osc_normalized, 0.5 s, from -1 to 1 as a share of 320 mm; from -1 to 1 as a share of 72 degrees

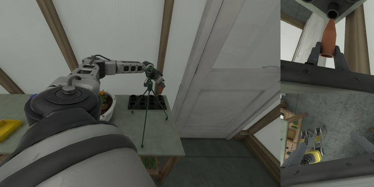R 349 -316 1317, 0 0 -100, 0 -100 0, 110. L 563 461 945, 63 -12 -77, 18 98 0, 31. Base. Head 55 38. Camera 90 71 1326, 45 64 -62, 82 -57 0

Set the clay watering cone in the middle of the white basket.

[0.000, 0.000, 0.000, 0.000, 0.000, 0.000, -1.00, -0.305, 0.059, 0.239, 0.000, -0.003, -0.189, 0.61, 0.000, 0.000, 0.000, 0.000, 0.000]
